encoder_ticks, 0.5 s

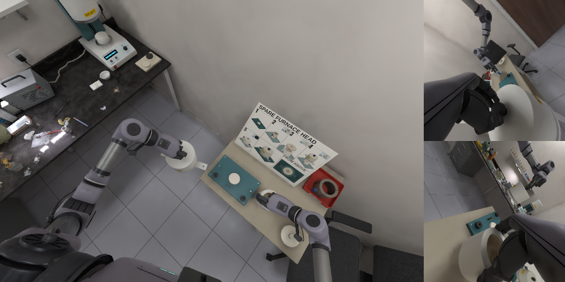R joints -19 26 86 -104 60 63, 316 -239 937, 31 6 -95, 5 100 8, 90, tips 15 -4 125, 26 102 125, 5 100 125, -12 43 56, -28 40 51. L joints -4 33 98 -101 85 76, 371 226 1087, 27 -18 -95, 22 97 -12, 23, tips 14 -27 124, 22 -66 126, 5 -65 125, -12 -43 55, -28 -40 51. Torso joints 694. Base. Camera 213 18 1781, 34 11 -93, 31 -95 0
1837,2345,3030,867,2731,2761,90,15,-4,125,26,102,125,5,100,125,-12,43,56,-28,40,51,2008,2422,3164,897,3010,2909,23,14,-27,124,22,-66,126,5,-65,125,-12,-43,55,-28,-40,51,694,0,0,2048

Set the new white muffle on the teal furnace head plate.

1966,2256,2963,735,2955,2638,75,17,27,126,25,88,128,5,83,125,-12,43,56,-27,40,51,2008,2423,3165,899,3010,2910,8,20,-67,105,20,-42,116,5,-47,116,-12,-43,55,-28,-40,51,694,0,0,2048
